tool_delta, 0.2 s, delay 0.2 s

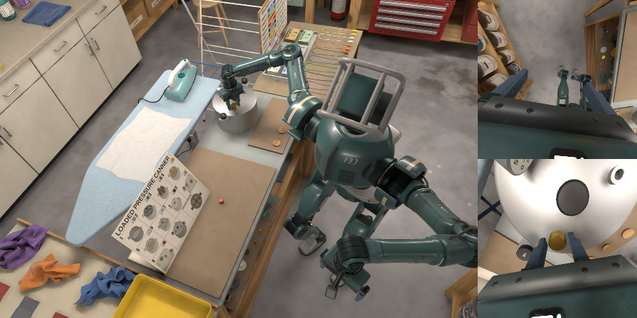R -159 1237 1278, 1 100 0, 86 -1 50, 42. L 174 986 308, 0 100 1, -65 0 76, 110. Base. Camera 1409, -9 79 60, 99 11 0

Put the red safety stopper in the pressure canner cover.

R469476450500500500495 L500500500 B500500500
